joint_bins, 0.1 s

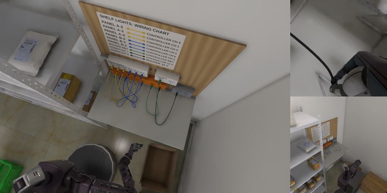R joints 33 89 -91 121 -49 -65 49, 389 -439 645, 57 -80 -20, 80 59 -8, 1, tips 11 28 105, 14 48 107, 5 37 55, -8 35 49, -18 34 45. Torso joints 424. Base. Camera 370 -474 1977, 31 10 -94, 32 -95 1

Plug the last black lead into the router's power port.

128 128 128 128 128 128 128 0 128 128 128 128 128 128 128 128 128 128 128 128 128 128 128 128 128 128 128
